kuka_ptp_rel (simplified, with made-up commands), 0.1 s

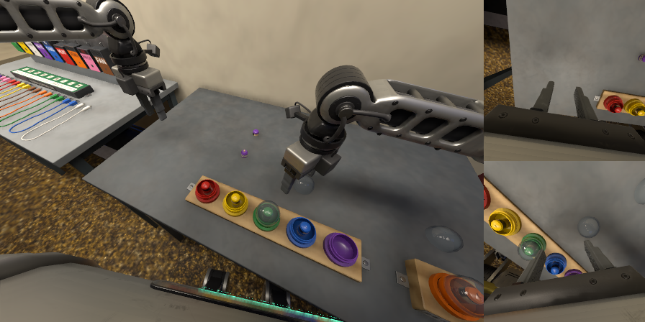R joints 81 33 -81 120 -94 97 41, 344 -82 108, 0 1 -100, 71 -70 -1, 74. L joints 121 55 -125 92 -73 82 13, 469 330 157, 0 0 -100, -30 -95 0, 40. Torso joints 413. Base. Head 10 51. Camera 115 13 431, 62 11 -77, 18 -98 0

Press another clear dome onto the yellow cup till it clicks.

R: PTP_REL {A1 -1.13, A2 1.58, A3 -0.64, A4 -2.09, A5 -1.55, A6 -1.28, A7 -3.70}
